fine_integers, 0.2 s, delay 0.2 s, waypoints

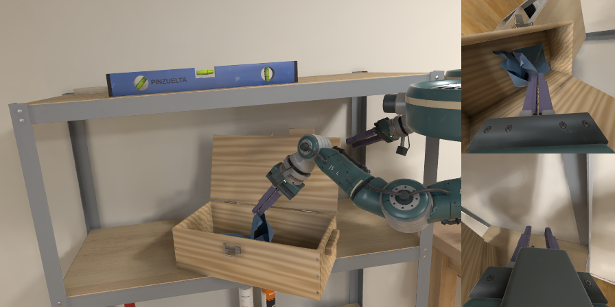R 505 -251 235, 91 -6 -40, -29 -79 -54, 29. L 587 227 153, 65 5 -76, 76 5 65, 2. Camera 121 933 510, 59 -77 -23, -80 -60 -7
50511,-25088,23517,-22584,8152,-15074,2861,58670,22726,15315,17539,18826,7027,186

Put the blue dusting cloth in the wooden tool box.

50515,-25067,23520,-22584,8145,-15074,2861,55184,22392,11715,18812,20602,4936,3
